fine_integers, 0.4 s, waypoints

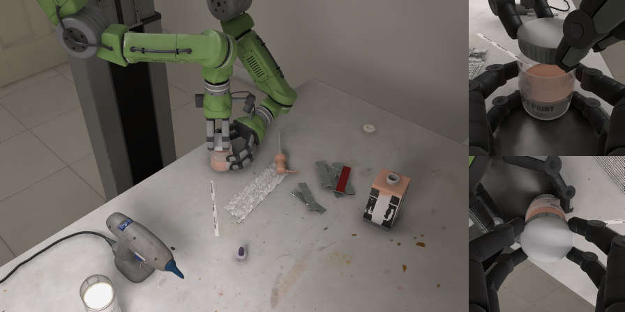R 347 -21 87, 0 0 -100, 71 -70 0, 42, tips 19 -29 146, 18 29 146, -18 29 146, -18 -30 146. L 352 -12 28, 2 -96 -27, -100 -3 0, 47, tips 19 31 146, 18 -32 146, -18 -34 146, -18 34 146. Camera 989 -619 782, -53 54 -65, 71 70 0
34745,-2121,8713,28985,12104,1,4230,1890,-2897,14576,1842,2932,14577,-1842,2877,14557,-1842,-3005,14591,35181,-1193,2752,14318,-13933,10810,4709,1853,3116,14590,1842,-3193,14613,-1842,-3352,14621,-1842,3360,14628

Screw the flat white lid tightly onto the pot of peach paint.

35213,-1697,8062,28993,12112,33,2749,1843,-746,13863,1842,-214,13400,-1842,-197,13394,-1842,220,13376,35125,-1202,2720,14312,-13902,10811,3240,1843,1180,14008,1842,-83,13550,-1842,-48,13503,-1842,39,13476
